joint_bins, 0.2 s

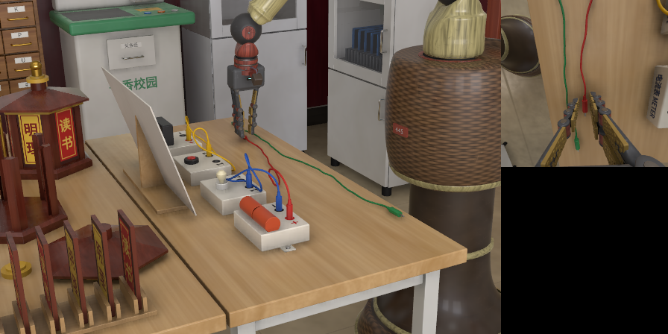R joints 23 6 83 48 -7 40 76, 546 -242 816, 0 -9 -100, 100 -5 0, 22. Torso joints 259. Camera 1400 1476 1407, -42 -84 -35, -89 46 -3

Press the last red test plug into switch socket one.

128 131 128 127 128 126 128 42 128
